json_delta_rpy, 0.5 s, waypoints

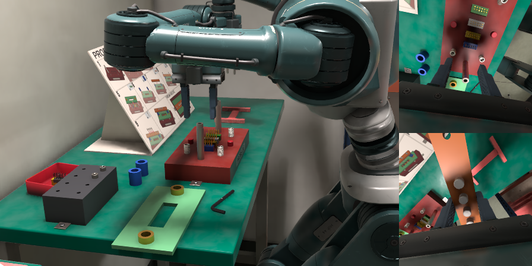R 333 -329 199, 0 1 -100, -47 -88 0, 40. L 317 18 138, 0 0 -100, -100 -1 0, 50. Base. Camera 38 1051 456, 25 -91 -32, -97 -25 -3

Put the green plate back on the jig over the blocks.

{"right": {"position": {"x": -0.3, "y": 0.0, "z": 0.8}, "grip": 0.27}, "left": {"position": {"x": 24.0, "y": 120.9, "z": -11.2}, "rotation": {"roll": 0.9, "pitch": -0.5, "yaw": 0.0}}, "base": {"forward": -0.2, "left": 0.6, "turn_left": -0.1}}
